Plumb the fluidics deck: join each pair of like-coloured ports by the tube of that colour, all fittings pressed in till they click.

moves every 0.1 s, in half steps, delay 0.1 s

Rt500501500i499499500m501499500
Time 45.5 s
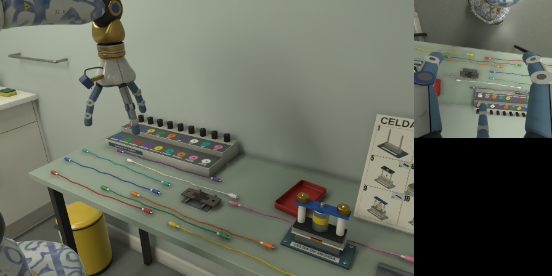C525 R445575440500600500444500583142t500418647i571541647m429541647e396513375

Rt500505500i493496501m507496501
Rt500523506i477487506m523487506
Rt500538507i475485505m525485505
Rt500538504i475485503m525485503
Rt500542496i475485499m525485499
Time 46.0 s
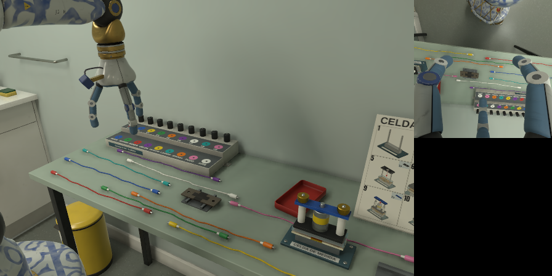C525 R445575440500600500444500583093t500448653i549528652m451528652e396513375

Rt500541490i475486497m525486497
Rt500540483i479488495m521488495
Rt500536474
Rt500527476
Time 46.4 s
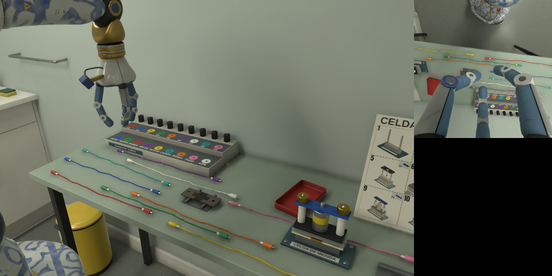C525 R445575440500600500444500583016t500500640i521512648m479512648e396513375

Rt500515485i497499499m503499499
hold
Rt500501498
Rt500500498
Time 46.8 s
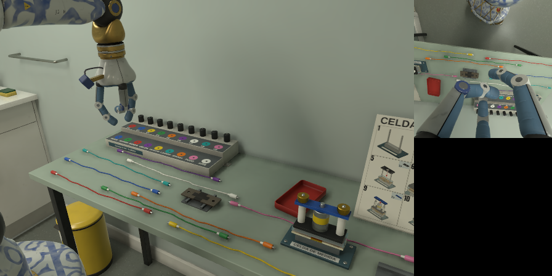C525 R445575440500600500444500583024t500521621i517510647m483510647e396513375

Rt500501496 B503503504
Rt500501496 B510509516
Rt500500497 B519518532
B527527546
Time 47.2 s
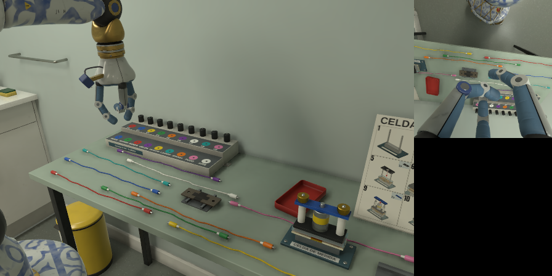C525 R444575445500600500442500581024t500522616i517510647m483510647e397513382

Rt500500499 B533535557
B537539564
B538541567
Rt500500501 B537539565
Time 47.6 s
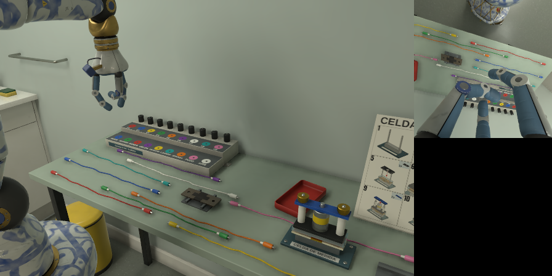C525 R431575477500600500428500570024t500522615i517510647m483510647e395513407

B534536560
Rt500500502 B529530550
B521522537
Rt500500502 B513513522
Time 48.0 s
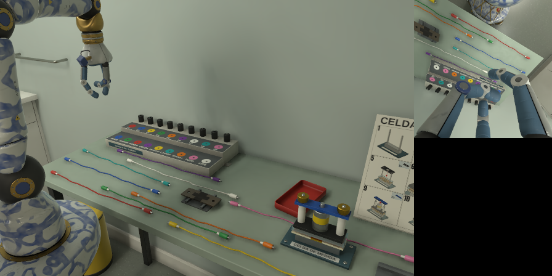C525 R413576504500600499418500557024t500522617i517510647m483510647e390514427

Rt500499502
Rt500499503
Rt500499502
hold
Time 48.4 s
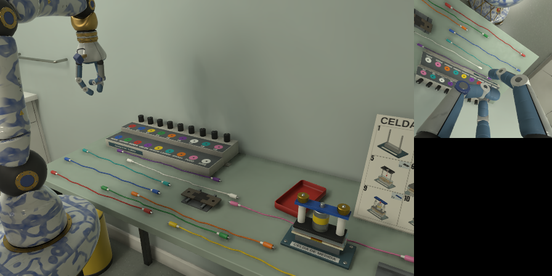C525 R410575507500600500416500555024t500521620i517510647m483510647e390513429

hold
hold
R496506505498510499500
R490514513498520496500
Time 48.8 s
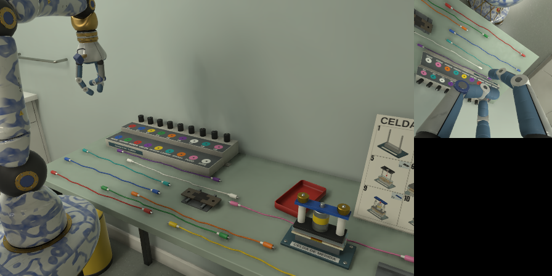C525 R410576508500600500417500555024t500521620i517510647m483510647e390514429

R486526522495534494500
R481534528492548491500
R479540534489556491500
R475542536489558491500
